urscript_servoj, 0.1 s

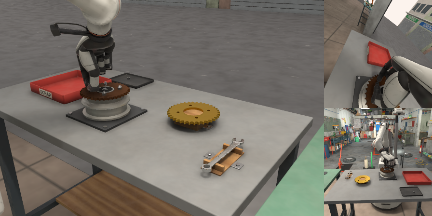R joints 12 6 115 25 69 -121, 531 38 83, -1 0 -100, 40 92 0, 5, tips 25 48 154, 26 84 156, 9 64 89, -15 60 80, -31 59 73. Torso joints 409. Base. Camera 18 -751 409, 66 64 -39, 69 -73 -1
servoj([0.2093, 0.1094, 2.0134, 0.4292, 1.2050, -2.1088])
rq_move(246)
set_thumb([0.025, 0.048, 0.154])
set_index([0.026, 0.084, 0.156])
set_middle([0.009, 0.064, 0.089])
set_ring([-0.015, 0.060, 0.080])
set_little([-0.031, 0.059, 0.073])
set_torso([0.409])
set_base([0.000, 0.000, 0.0000])

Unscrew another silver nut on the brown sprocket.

servoj([0.1998, 0.0199, 2.1145, 0.5207, 1.0070, -1.8591])
rq_move(241)
set_thumb([0.025, 0.046, 0.154])
set_index([0.025, 0.088, 0.156])
set_middle([0.009, 0.061, 0.100])
set_ring([-0.015, 0.058, 0.085])
set_little([-0.030, 0.056, 0.081])
